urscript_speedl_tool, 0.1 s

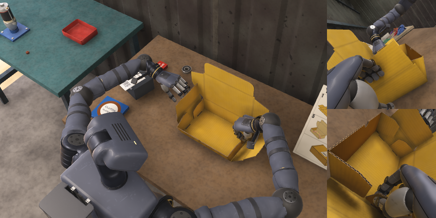R 198 1324 920, 9 99 13, -79 -1 62, 0, tips 17 40 123, 20 51 124, 8 50 125, -12 49 121, -27 48 109. L -51 1276 1103, 44 82 -36, -64 57 52, 57, tips 15 -11 125, 21 -83 126, 4 -82 125, -12 -83 122, -28 -85 109. Base. Camera 1370, -7 77 64, 100 9 0

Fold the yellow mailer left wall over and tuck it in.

speedl(in_tool([0.000, 0.000, 0.000, 0.00, 0.00, 0.00]), a=5) # right
rq_move(255) # right
set_thumb([0.000, 0.000, 0.000]) # right
set_index([0.000, 0.000, 0.000]) # right
set_middle([0.000, 0.000, 0.000]) # right
set_ring([0.000, 0.000, 0.000]) # right
set_little([0.000, 0.000, 0.000]) # right
speedl(in_tool([-0.001, -0.098, 0.083, 0.20, 0.00, 0.00]), a=5) # left
rq_move(102) # left
set_thumb([0.000, 0.000, 0.000]) # left
set_index([0.000, 0.000, 0.000]) # left
set_middle([0.000, 0.000, 0.000]) # left
set_ring([0.000, 0.000, 0.000]) # left
set_little([0.000, 0.000, 0.000]) # left
set_base([0.000, 0.000, 0.00])
